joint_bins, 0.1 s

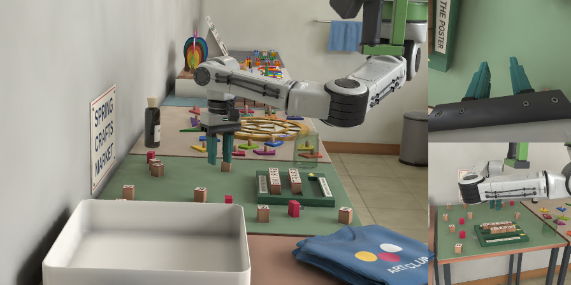R joints -66 78 83 95 -79 -98 30, 788 141 71, -1 0 -100, 84 54 -1, 35. Torso joints 326. Base. Camera 769 1767 508, 2 -97 -24, -100 -3 3

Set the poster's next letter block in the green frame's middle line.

142 128 124 109 130 128 118 94 128 128 128 128
